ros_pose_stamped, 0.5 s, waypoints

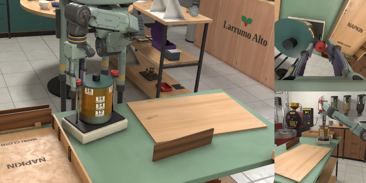R 704 -322 238, 0 0 -100, 37 -93 0, 42. Base. Camera 1925 -721 805, -80 43 -42, 44 90 8
pose: {position: {x: 0.7038, y: -0.3224, z: 0.2384}, orientation: {x: 0.982, y: 0.187, z: 0.002, w: 0.000}}
gripper: {position: 0.0415}
base: {forward: 0.0000, left: 0.0000, turn_left: 0.000}

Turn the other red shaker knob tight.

pose: {position: {x: 0.7050, y: -0.3222, z: 0.2378}, orientation: {x: 0.796, y: 0.605, z: 0.002, w: 0.000}}
base: {forward: -0.0001, left: 0.0001, turn_left: 0.000}
